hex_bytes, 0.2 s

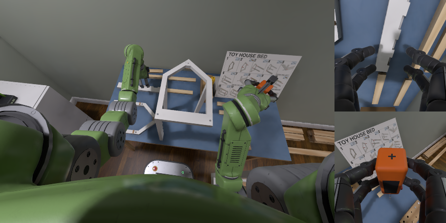R 355 431 295, 66 47 59, 68 -3 -74, 34, tips 19 -23 144, 18 28 147, -18 26 146, -18 -24 144. L -146 709 568, 7 99 12, -9 -11 99, 52, tips 19 34 146, 18 -34 146, -18 -34 146, -18 34 146. Base. Camera 810, 0 90 44, 100 0 0

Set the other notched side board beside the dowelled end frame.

800800800800800800D8A8008008008008008008008008008008008007FE7F58C3910895A1C96F800800800800800800800800800800800800800800800
